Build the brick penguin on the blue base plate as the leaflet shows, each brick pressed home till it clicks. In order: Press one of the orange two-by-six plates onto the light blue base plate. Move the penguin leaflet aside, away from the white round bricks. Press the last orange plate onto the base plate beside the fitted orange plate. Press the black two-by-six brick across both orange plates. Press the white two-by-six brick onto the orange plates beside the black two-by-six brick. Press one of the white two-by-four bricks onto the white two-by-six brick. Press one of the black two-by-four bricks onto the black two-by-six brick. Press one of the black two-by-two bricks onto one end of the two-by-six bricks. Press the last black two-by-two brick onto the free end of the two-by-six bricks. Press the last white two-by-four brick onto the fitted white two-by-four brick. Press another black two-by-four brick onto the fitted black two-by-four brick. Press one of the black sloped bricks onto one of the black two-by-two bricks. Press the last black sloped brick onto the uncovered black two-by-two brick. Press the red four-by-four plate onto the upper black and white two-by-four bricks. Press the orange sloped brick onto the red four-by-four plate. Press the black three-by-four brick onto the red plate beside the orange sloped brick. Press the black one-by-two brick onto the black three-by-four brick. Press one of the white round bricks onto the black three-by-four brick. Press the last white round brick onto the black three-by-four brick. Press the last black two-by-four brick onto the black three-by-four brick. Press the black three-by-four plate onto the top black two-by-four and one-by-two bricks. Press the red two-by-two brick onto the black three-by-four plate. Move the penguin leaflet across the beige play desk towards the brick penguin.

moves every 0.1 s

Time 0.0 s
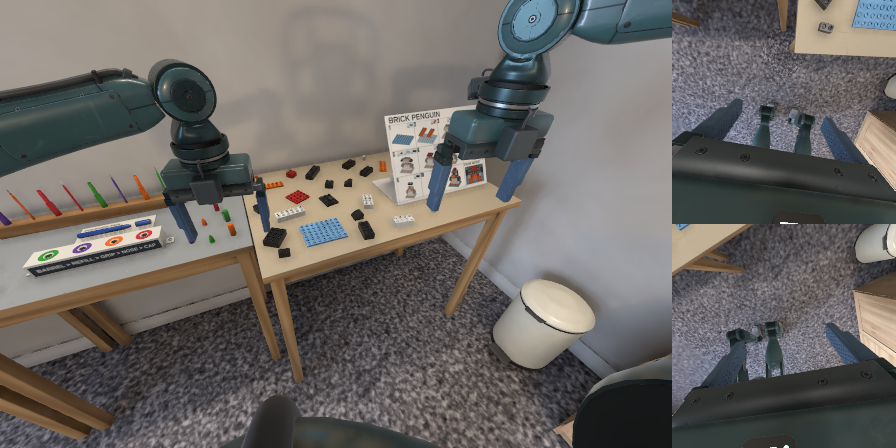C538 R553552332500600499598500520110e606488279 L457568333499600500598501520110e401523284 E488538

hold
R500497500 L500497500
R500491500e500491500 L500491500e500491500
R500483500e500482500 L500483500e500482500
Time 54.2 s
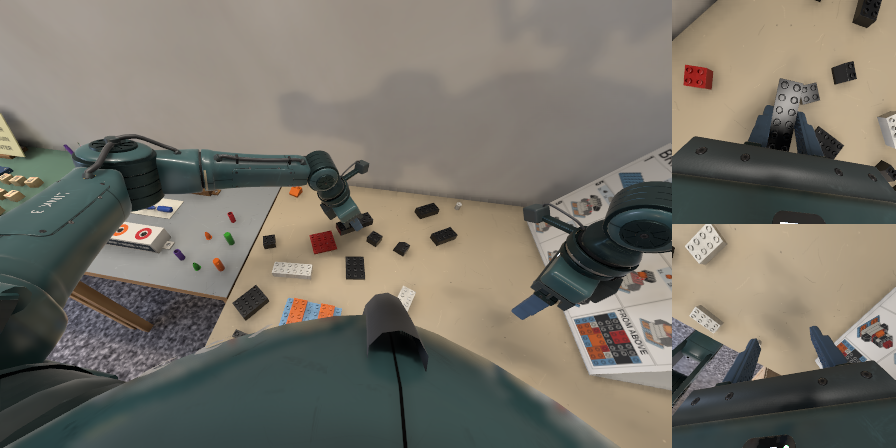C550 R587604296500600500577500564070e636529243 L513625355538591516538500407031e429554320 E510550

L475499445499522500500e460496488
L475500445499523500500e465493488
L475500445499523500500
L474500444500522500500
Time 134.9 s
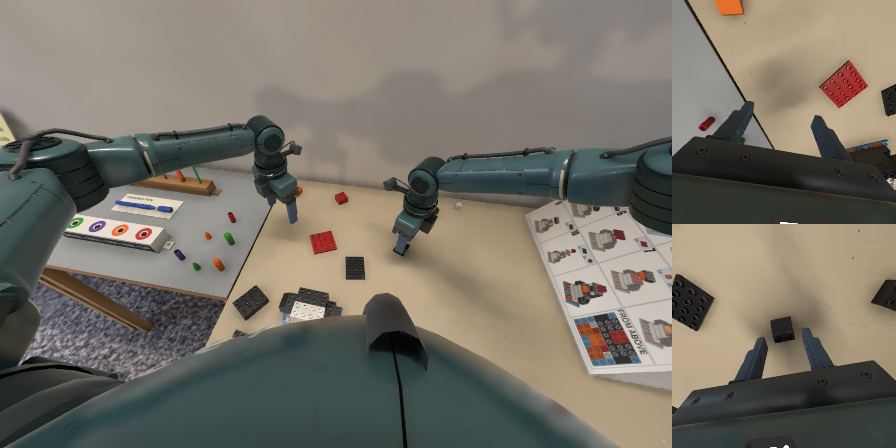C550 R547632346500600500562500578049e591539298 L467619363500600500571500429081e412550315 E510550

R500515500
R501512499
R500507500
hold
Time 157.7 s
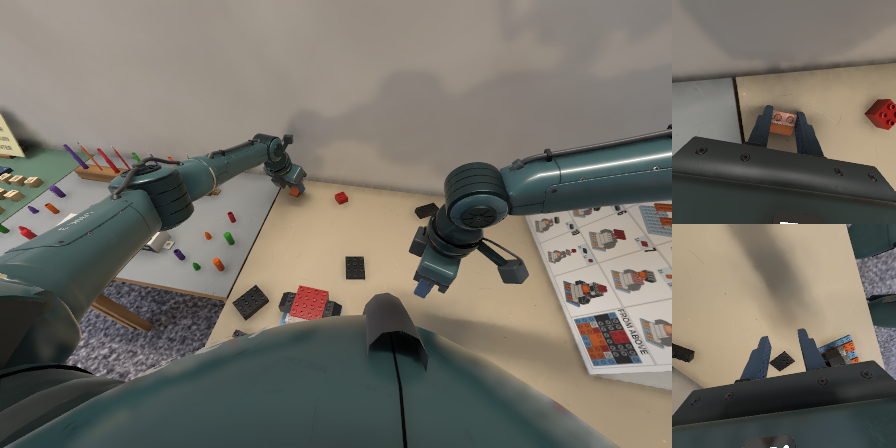C550 R543604304500600500451500413039e609518285 L471635405520592535587500451031e435563319 E510550

L500490500
L500483500e490489502
L499480500
L499486500
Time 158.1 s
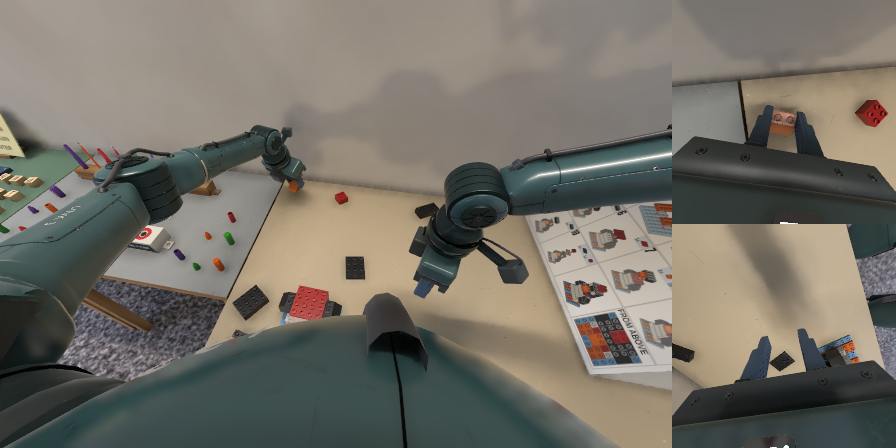C550 R543604304500600500451500413039e609518285 L471629405520591535587500451031e431559319 E510550

hold
hold
hold
L501500500
hold
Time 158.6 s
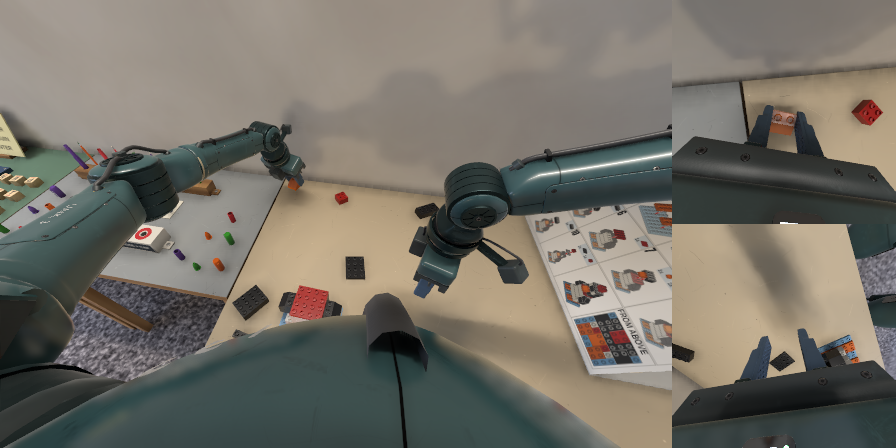C550 R543604304500600500451500413039e609518285 L471628405520592535587500451031e431559319 E510550

L501500500
L501500500
hold
hold
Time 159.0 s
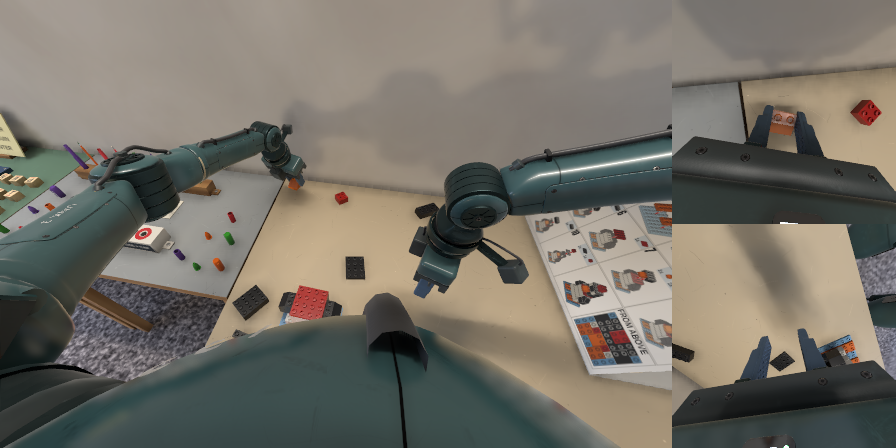C550 R543604304500600500451500413039e609518285 L471628405520592535587500451031e431559319 E510550

hold
L499491485493491503500
L498483468486481506500
L497481457480473507500
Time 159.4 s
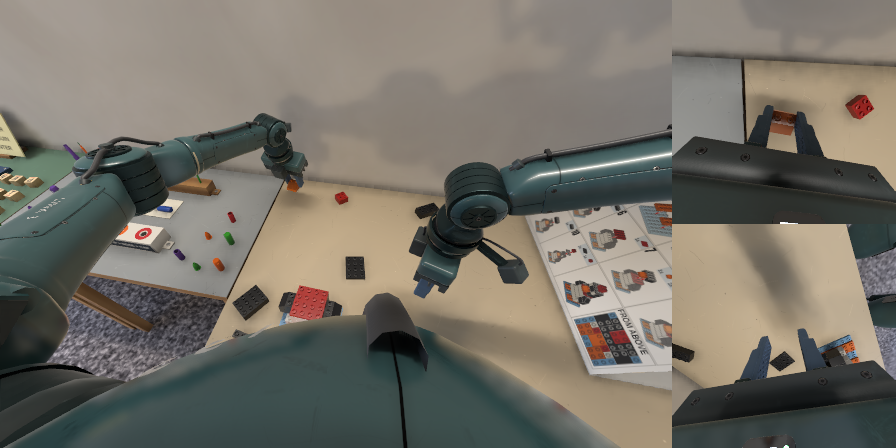C550 R543604304500600500451500413039e609518285 L471625399512595529593500463031e428556320 E510550

L497486452476469506500
L498488454478473504500e498491502
L499490460484481502500e491493499
L499493475491490501500e492495499
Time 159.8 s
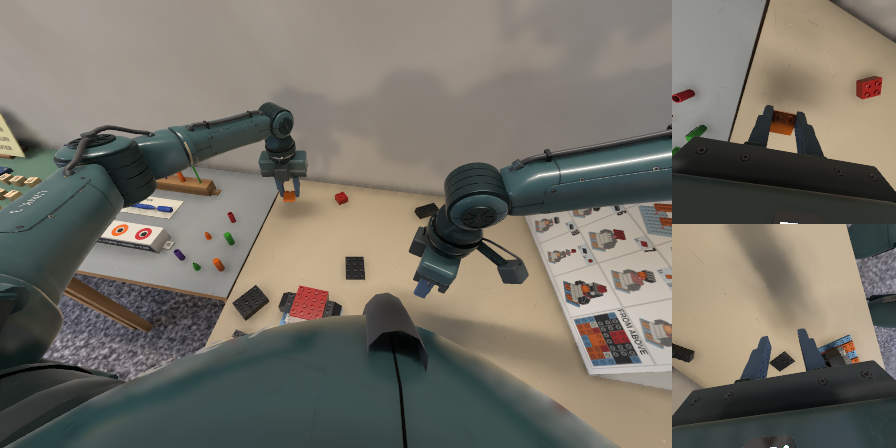C550 R543604304500600500451500413039e609518286 L470619379500600501600500501031e426552320 E510550

hold
hold
hold
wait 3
L499500500
